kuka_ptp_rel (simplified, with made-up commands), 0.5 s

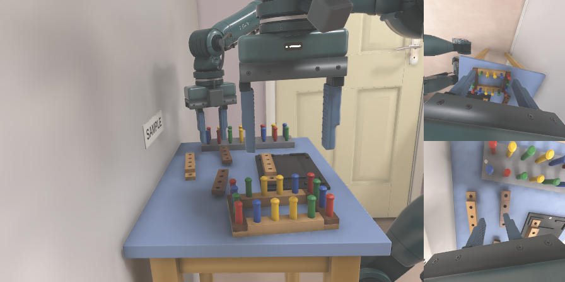R joints 97 32 -113 85 -82 71 -62, 519 -173 803, 0 0 -100, -93 -38 0, 39. L joints 103 46 -102 117 -83 84 -21, 398 168 891, 0 0 -100, 100 0 0, 80. Torso joints 305. Base. Camera 456 524 1001, 9 -95 -29, -99 -7 -7

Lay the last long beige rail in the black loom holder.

R: PTP_REL {A1 -3.40, A2 -8.91, A3 1.12, A4 -13.21, A5 1.95, A6 0.22, A7 9.08}
L: PTP_REL {A1 0.01, A2 0.06, A3 0.01, A4 -0.04, A5 0.00, A6 0.04, A7 -0.10}
